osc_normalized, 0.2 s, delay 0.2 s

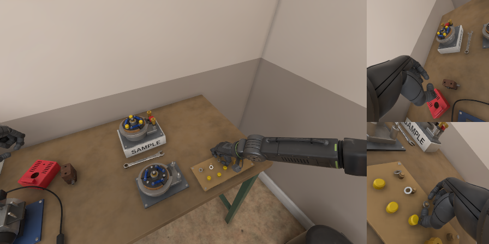R 537 -162 13, 5 4 -100, 76 65 6, 13, tips 14 22 91, 14 58 92, 5 37 62, -8 34 56, -18 33 50. L 419 432 246, 0 0 -100, -95 31 0, 4, tips 15 -27 91, 15 -51 91, 6 -36 63, -8 -34 55, -18 -33 50. Base. Camera 136 -2 609, 73 -2 -68, -3 -100 0

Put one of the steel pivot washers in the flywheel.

[0.000, 0.000, 0.000, 0.000, 0.000, 0.000, 0.91, 0.000, 0.000, 0.000, 0.002, -0.023, 0.001, 0.000, 0.000, 0.000, 0.000, 0.000, 0.000, 0.000, 0.000, 0.000, 0.000, 0.000, 0.000, 0.000, 0.000, 0.000, 0.91, 0.000, 0.000, 0.000, 0.000, 0.000, 0.000, 0.000, 0.000, 0.000, 0.000, 0.000, 0.000, 0.000, 0.000, 0.000, 0.000, 0.000, 0.000]
